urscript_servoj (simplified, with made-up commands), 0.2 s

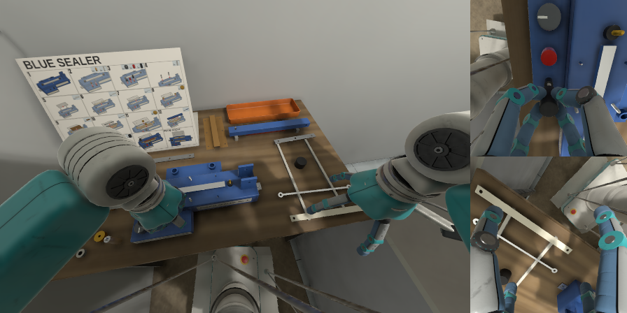R joints -15 1 -15 122 -3 -107 -81, 243 -233 121, 0 -1 -100, 0 100 -1, 126, tips 0 -73 123, 72 0 123, 0 72 123, -72 0 123. L joints -6 8 -37 111 3 -102 -88, 240 140 90, 0 1 -100, 58 82 1, 14, tips 0 13 122, 13 0 123, 0 -14 122, -14 0 123. Torso joints 649. Base. Head 0 55. Camera 147 0 453, 57 0 -82, 0 -100 0
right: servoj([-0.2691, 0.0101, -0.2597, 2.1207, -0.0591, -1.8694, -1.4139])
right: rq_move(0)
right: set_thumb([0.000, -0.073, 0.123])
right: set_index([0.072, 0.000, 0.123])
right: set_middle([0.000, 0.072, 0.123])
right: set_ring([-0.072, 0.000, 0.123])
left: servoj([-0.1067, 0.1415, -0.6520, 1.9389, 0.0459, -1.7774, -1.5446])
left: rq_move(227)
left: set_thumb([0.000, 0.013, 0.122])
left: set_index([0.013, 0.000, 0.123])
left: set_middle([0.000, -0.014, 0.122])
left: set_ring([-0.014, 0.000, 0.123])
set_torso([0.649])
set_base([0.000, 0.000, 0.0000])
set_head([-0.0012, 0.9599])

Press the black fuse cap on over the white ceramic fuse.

left: servoj([-0.1066, 0.1430, -0.6537, 1.9186, 0.0466, -1.7566, -1.5437])
left: rq_move(255)
left: set_thumb([0.000, -0.006, 0.110])
left: set_index([-0.018, 0.000, 0.100])
left: set_middle([0.000, 0.013, 0.104])
left: set_ring([0.015, 0.000, 0.101])
set_base([0.000, 0.000, -0.0002])
